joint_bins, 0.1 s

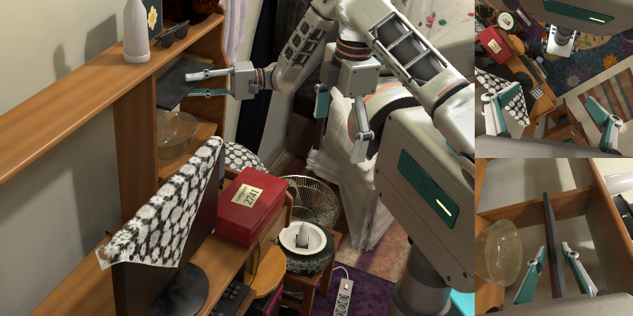R joints 4 137 -65 126 95 72 74, 446 -681 451, 98 -18 -7, 7 -1 100, 37. L joints 146 3 -90 72 -87 135 -153, 341 -28 678, 0 0 -100, 0 100 0, 144. Torso joints 374. Camera 856 790 1307, -29 -75 -59, -95 32 5

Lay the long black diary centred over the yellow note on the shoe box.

128 128 128 128 128 128 128 66 128 128 128 128 128 128 128 255 128
